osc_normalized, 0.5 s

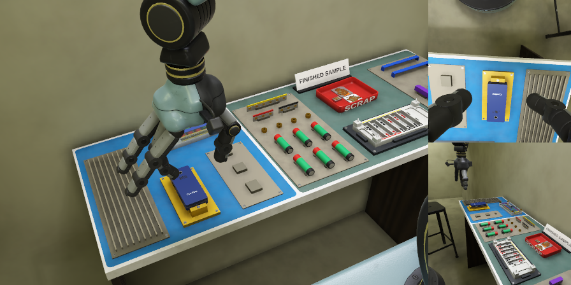R 521 120 182, 2 0 -100, -1 100 0, 69, tips 0 -47 176, 30 125 157, 0 45 178, -30 124 157. Base. Camera -24 287 670, 73 -28 -62, -40 -91 -7

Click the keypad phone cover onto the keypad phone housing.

[-0.007, 0.001, 0.006, 0.000, 0.000, 0.000, 0.09, 0.000, 0.000, 0.000, 0.000, 0.000, 0.000, 0.000, 0.000, 0.000, 0.000, 0.000, 0.000, 0.000, 0.000, 0.000]
